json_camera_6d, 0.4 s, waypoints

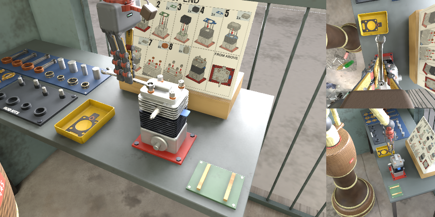R -91 -91 629, 2 79 62, 53 -53 66, 12. Camera 542, -1 -78 -62
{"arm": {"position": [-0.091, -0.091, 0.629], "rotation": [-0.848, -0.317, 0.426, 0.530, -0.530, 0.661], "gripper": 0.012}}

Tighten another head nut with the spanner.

{"arm": {"position": [-0.087, -0.092, 0.633], "rotation": [-0.821, -0.347, 0.452, 0.570, -0.517, 0.638], "gripper": 0.000}}
